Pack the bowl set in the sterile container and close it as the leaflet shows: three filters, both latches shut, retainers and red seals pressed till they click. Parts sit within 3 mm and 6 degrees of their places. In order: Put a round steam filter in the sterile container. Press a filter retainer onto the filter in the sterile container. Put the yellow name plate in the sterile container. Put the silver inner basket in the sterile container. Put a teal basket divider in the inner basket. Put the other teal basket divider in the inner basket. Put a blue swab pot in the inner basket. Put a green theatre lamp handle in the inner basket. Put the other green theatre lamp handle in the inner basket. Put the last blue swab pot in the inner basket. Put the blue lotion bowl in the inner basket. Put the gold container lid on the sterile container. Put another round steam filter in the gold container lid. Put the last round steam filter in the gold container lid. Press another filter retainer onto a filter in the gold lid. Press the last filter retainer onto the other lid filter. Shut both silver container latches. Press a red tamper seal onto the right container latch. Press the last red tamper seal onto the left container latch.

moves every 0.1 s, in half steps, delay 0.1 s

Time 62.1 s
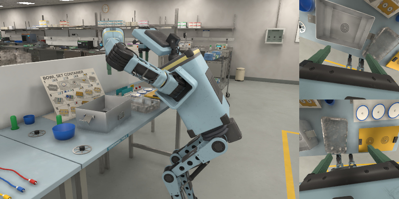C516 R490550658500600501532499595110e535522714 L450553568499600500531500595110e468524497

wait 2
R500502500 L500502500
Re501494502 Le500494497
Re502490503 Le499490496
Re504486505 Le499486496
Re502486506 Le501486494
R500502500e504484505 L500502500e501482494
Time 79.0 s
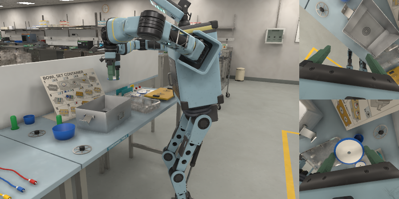C516 R431579645499600499429500571089e481519705 L453553527499600500491500600110e505493470

B514497557
R501500502 B512498546
B508498533
B505499521
hold
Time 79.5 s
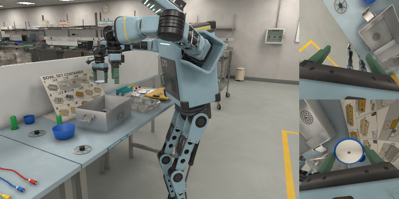C516 R416579620499600499417500556089e453519688 L460554508499600500472500596110e523492463

hold
hold
hold
hold
R502500496
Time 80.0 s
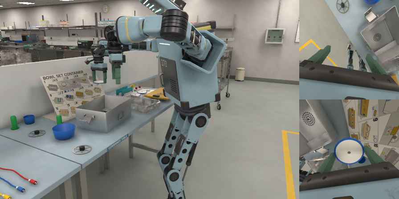C516 R415579618499600499416500554089e452519687 L461553507499600500470500595110e524492463

R509500475
R516502452
R525502427500502500500
R529500411
R533500403e476496424
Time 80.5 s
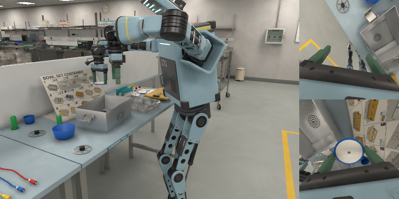C516 R418579609499600499416500555089e449520680 L461553507499600500470500595110e524492463

R533502403500502500500
R533502403
R535506402
R533510403498502501500
R532516404e497506411
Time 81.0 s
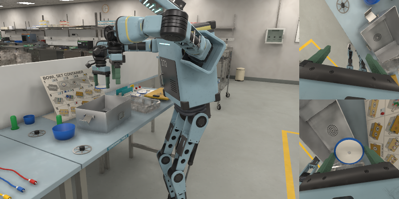C516 R427580583500600499417500556089e444520658 L461553507499600500470500595110e524492463

R530528408500502500500e502510412
R527540421500502500500e507520421
R518542448
R509536475498502501500
R504524492
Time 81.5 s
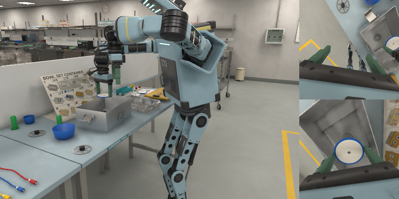C516 R434588561499600500418500558089e444524638 L461553507499600500470500595110e524492462

R500514497
hold
hold
hold
hold
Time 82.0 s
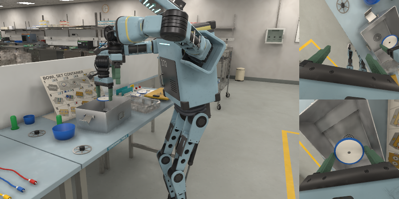C516 R435592560499600499419500558089e445526637 L461553507499600500470500595110e524493462

hold
R502528499
R502560499502500499500
R503584500
R500590500e510544490
R500594500e511544489
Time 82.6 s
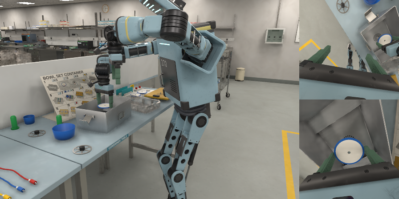C516 R435605560500600500419500558089e446533635 L461554507499600500470500595110e524493462

R500590500e513546487
R501572502e513540490
R500548500e509526493
R500532500
R503526500
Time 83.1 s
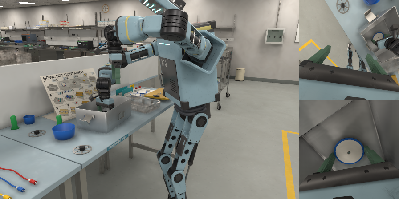C516 R435624560500600500419500558089e449543632 L461553507499600500470500595110e524492463

R500514500
hold
hold
hold
R500504500500500500515
hold
